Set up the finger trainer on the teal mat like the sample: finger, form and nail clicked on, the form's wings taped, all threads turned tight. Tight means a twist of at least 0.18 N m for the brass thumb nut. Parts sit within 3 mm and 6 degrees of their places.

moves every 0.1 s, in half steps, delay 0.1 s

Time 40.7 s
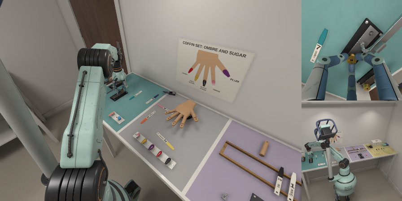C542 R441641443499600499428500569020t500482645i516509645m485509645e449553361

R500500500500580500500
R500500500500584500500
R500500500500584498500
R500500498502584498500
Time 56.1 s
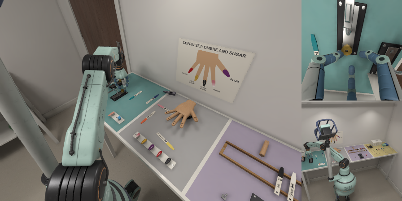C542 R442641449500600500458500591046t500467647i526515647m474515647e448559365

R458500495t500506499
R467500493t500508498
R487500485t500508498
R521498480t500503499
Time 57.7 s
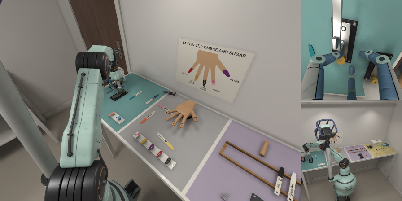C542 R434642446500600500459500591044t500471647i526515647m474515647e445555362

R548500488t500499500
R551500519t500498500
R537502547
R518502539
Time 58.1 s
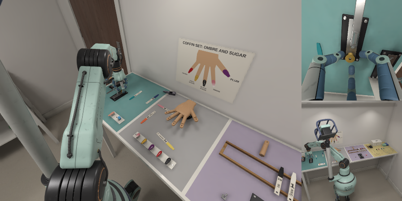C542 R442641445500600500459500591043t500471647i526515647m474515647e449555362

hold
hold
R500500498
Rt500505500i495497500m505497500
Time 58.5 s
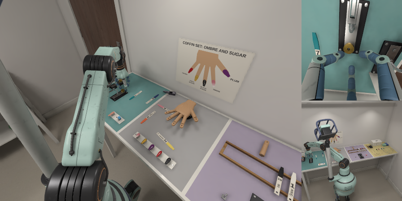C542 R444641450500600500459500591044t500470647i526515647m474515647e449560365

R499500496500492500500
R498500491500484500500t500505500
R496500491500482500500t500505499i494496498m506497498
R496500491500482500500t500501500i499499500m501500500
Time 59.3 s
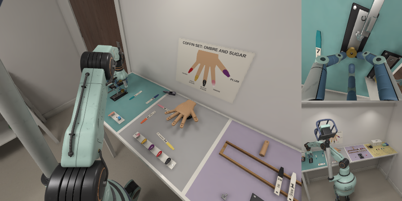C542 R442642447500600500440500580031t500476647i520511647m479512647e449556363

R496500491500482502500
R496502489500482502500i501500500
R498500489500482500500
R496500491500482500500
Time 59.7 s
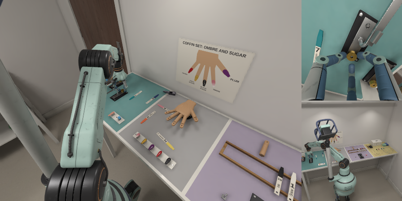C542 R442642445500600500430499571032t500476647i520512647m479512647e449553361

R496500491500482500500
R496502491500484500500
R499500496500490500500
hold
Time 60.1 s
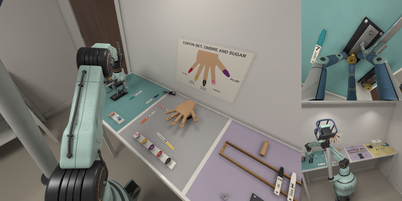C542 R441642443500600501421499562032t500476647i521512647m479512647e449552360

R500500500
hold
Rt500505500i495497500m505497500
hold
Rt500505500i495497500m505497500
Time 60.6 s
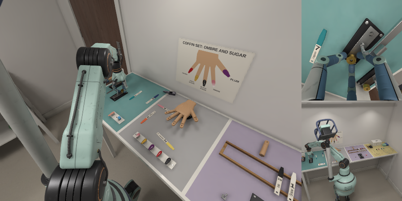C542 R441642443500600501421499561028t500478647i519511647m481511647e449552360

Rt500505500i495497500m501499500
Rt500503498i495498497m506497497
Rt500507496i490495494m511493494
Rt500511494i486492491m516490491
R500500500i487493493
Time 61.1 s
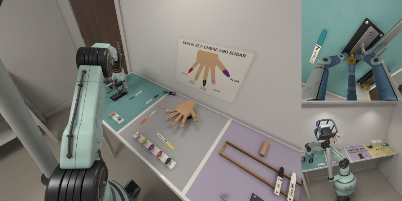C542 R441642443500600500421499561021t500481646i515508646m483510647e449552361

Rm515491492
hold
R500500500500508500500
R500500500500546500500
R500502500500580500500
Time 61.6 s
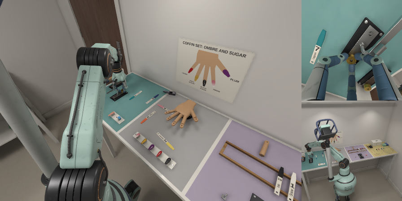C542 R441642443500600501425499567020t500482646i515508646m484510646e449552361

R500502500500560500500
R500500498500522500500
Rm513490492
Ri486493493m514489492
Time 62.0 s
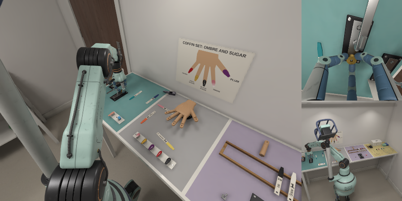C542 R441642443500600500453499588020t500482646i515508646m484510646e449552361

R500502500500506500500t500513494i483492491m517487490
R500502500500546500500t500515493i481490489m520487488
R500500498500580500500
R500500498500560500500
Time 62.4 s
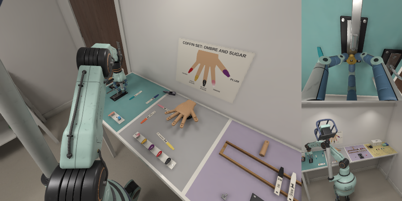C542 R441642443500600500483500598020t500482646i515508646m485511646e449552361

R500500500500522500500i481491489m519485488
Rt500514493i480493489m517483488
hold
R500500500500504500500
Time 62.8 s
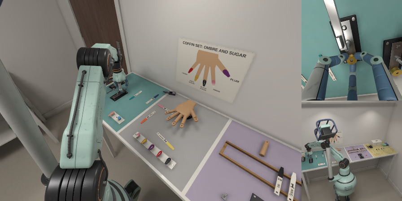C542 R441642443500600500492500600020t500482646i516506646m486512646e449552361

R500500498500522500500i479494489m517482488
R500500498500544500500
R500500498500554500500i479496489m516481488
R500500498500552500500i478497489m515479487
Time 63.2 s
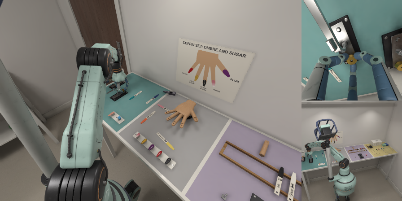C542 R441642443500600500519500598020t500483645i516505646m486513646e449552361

R500500498500532500500
Ri477499489m514477487
hold
Ri477500489m513476487
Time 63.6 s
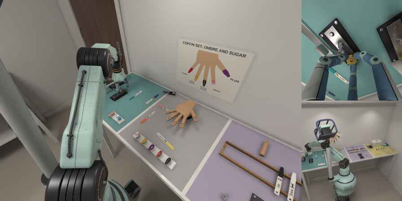C542 R441642443500600500532500595020t500483645i516505645m486513646e449552361

Rt500510495i484496492m513484490
Rt500504499i494500498m504494498
Rt500499500i501500500m499500500
Rt500497500i502502500m497501500
Rt500496500i502502500m496501500
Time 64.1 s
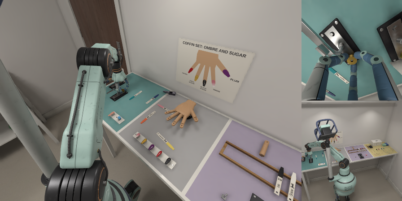C542 R441642443500600500533500595023t500482646i518505646m486515646e449552361

hold
Rt500499500i501502500
hold
hold
R500500500500492500500t500499500i501501500m499499500
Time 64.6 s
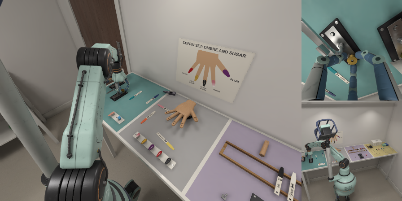C542 R441642443500600500533500594028t500479646i520507646m482516646e449552361

R500500500500484500500i501503500m498498500
R500500500500480500500t500498501i501503501m498497500
R500500500500478500500t500498501i500503501m498497500
R500500500500480500500
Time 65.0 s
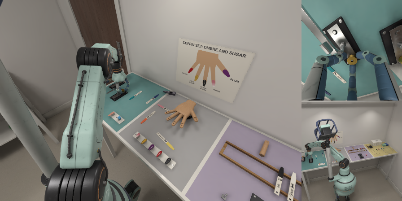C542 R441642443500600500521500598030t500477646i521510646m481514646e449552361

R500500500500480500500i500501500m499499500
R500500500500480500500i500501500
R500500500500480500500
R500500500500480500500
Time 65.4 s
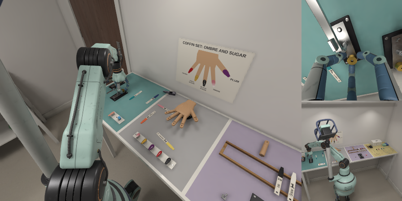C542 R441642443500600500506500600031t500477647i520512647m480512647e449552361

R500498500500480500500
R500498500500480500500
R500500500500480500500
R500500500500480500500
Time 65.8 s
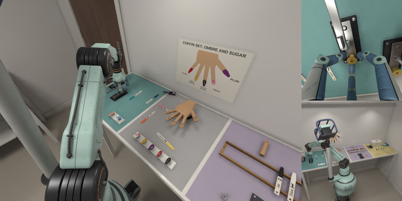C542 R441642443500600501490499600032t500477647i520512647m480512647e449552361

R500500500498480500500
R500500500498480500500
R500500502500480500500
R500500500500478500500
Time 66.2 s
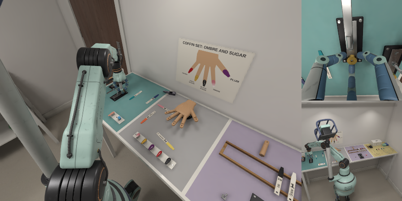C542 R441642443500600500473500596032t500477647i520512647m480512647e449552361

R500500500500480500500
R500500500500480500500
R500500500500480500500
R500500500500480500500
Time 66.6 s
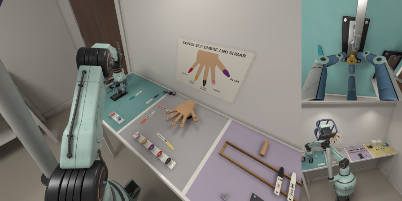C542 R441642443500600500460500592032t500477647i520512647m480512647e449552361

R500500500500480500500
R500500500500480500500
R500500500500480500500
R500500500500480500500
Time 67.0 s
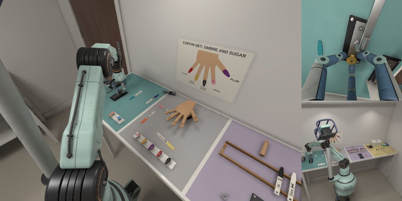C542 R441642443500600500445500583032t500477647i520512647m480512647e449552361

R500500500500480500500
R500500500500480500500
R500498500500480500500
R500498500500480500500
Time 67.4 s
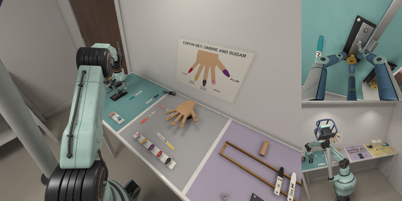C542 R441642443500600500434500575032t500477647i520512647m480512647e449552361

R500500500500480500500
R500500500500480500500
R500500500500482500500
R500500500500490500500
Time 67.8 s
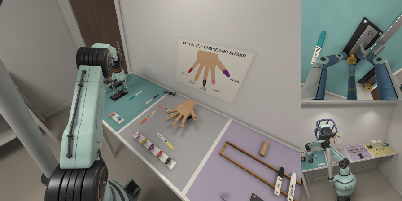C542 R441642443500600501422500563032t500477647i520512647m480512647e449552361

hold
hold
Rt500505500i496497500m504497500
hold
Rt500505500i495497500m504497500
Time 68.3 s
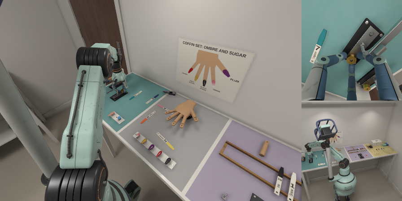C542 R441642443500600501421500562028t500479647i519511647m481511647e449552361

Ri495497500m501500500
Rt500504498i495498497m505497497
Rt500510495i489494493m513493493
Rt500512494i487493492m516491492
hold
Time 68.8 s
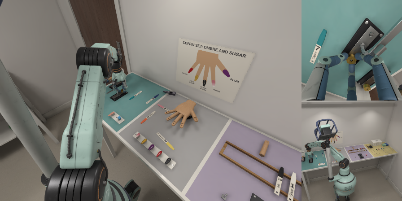C542 R441642443500600500421500562021t500482646i515508646m483510646e449552361

Rm514491493
hold
R500500500500512500500
R500500500500534500500
R500502500500550500500
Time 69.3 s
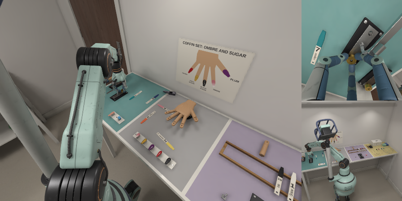C542 R441642443500600500429500571021t500482646i516508646m484510646e449552361

R500502500500554500500
R500500500500542500500i486496494m511489493
R500500500500520500500t500512495i483496493m512486492
Rt500513494i481496491m513484491
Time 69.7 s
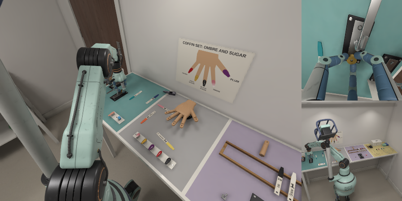C542 R441642443500600500452500588020t500482646i517505646m486513646e449552361

Rt500515492i479496489m514482489
Ri478496489
R498500500500508500500i478497489m513481489
R498500500500522500500t500515493
R500500500500530500500
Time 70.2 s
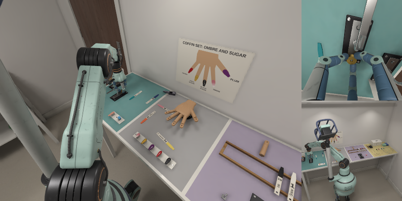C542 R441642443500600500456500590020t500482646i516505645m486512646e449552361

R500500500500534500500i479499490m513479489
R502500500500526500500
R502500500500512500500i480501491m512477488
hold
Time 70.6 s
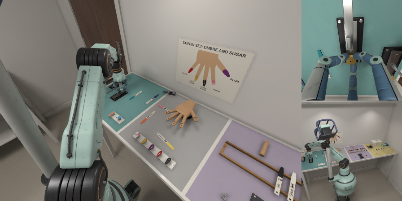C542 R440642443500600500475500597019t500483646i515504645m486513646e449552361

R504500499500502500500i480502491m512475488
hold
Ri480503492m511475488
Rt500508497i491499497m507487495
Rt500499500i500499500m501500500
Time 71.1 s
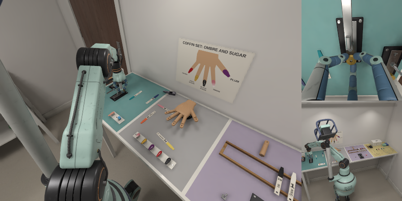C542 R440642443500600500475500597019t500483646i514505645m486513646e449552361

Rt500498500i502501500m498501500
Rt500497500i502502500m497501500
Rm497500500
Rt500498500m498500500
